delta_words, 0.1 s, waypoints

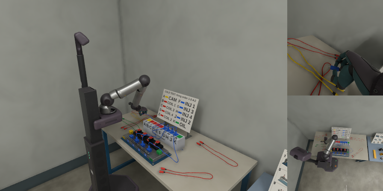R -44 821 1759, 3 95 31, 70 -24 68, 2, tips 16 34 106, 19 57 108, 7 45 63, -10 43 56, -22 42 51. Base. Camera 903, -1 32 95, 100 4 0

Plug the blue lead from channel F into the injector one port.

R left 1 up 2 near 3 tipaway 0 close 2t501508496i501491495m500500500r500500500l500499501 B484494500
